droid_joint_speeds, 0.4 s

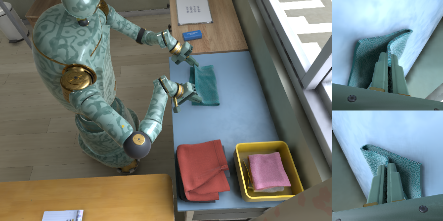R joints 89 49 -90 125 51 -86 19, 582 -165 836, 74 9 -66, -66 -1 -75, 3. L joints 50 19 -44 117 43 -98 -12, 592 54 840, 73 -28 -63, 66 1 75, 3. Torso joints 192. Base. Camera 464 -781 1695, -3 55 -83, 100 -3 -6

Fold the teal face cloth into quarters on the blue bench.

[-0.02, 0.00, -0.01, 0.04, -0.02, -0.04, 0.04, 0.98, -0.03, 0.01, -0.01, 0.03, -0.02, 0.00, 0.01, 0.99, 0.000, 0.000, 0.000, 0.000]
